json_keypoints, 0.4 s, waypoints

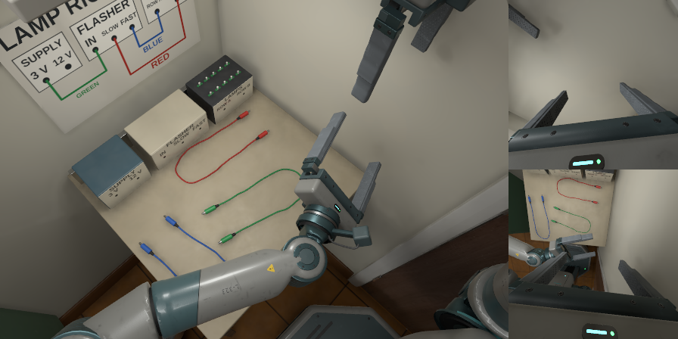R 458 -250 440, 0 0 -100, 0 -100 0, 128. L 450 -244 237, 32 -95 -6, -71 -20 -68, 128. Base. Camera 335 135 813, 32 -31 -90, -68 -74 1
{"right": {"points": [458.6, -249.7, 559.6, 458.4, -175.8, 439.6, 458.5, -323.8, 439.7]}, "left": {"points": [411.2, -130.4, 243.6, 397.3, -258.6, 186.7, 502.1, -229.0, 286.9]}, "base": [0.0, 0.0, 0.000]}

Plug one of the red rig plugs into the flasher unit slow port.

{"right": {"points": [458.4, -250.0, 559.6, 458.3, -176.1, 439.5, 458.3, -324.1, 439.7]}, "left": {"points": [471.2, -84.3, 238.2, 472.6, -220.1, 200.2, 592.7, -153.7, 255.8]}}
